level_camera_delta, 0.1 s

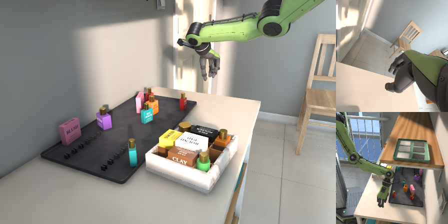R 175 305 1054, 6 100 2, 67 -6 74, 32, tips 15 23 125, 23 70 125, 6 70 125, -10 40 66. Base. Camera 1189, -1 41 91, 100 1 0

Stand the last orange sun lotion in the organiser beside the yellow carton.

R505498500500500501499t500500500i500500500m500499500r500500500 B499500524
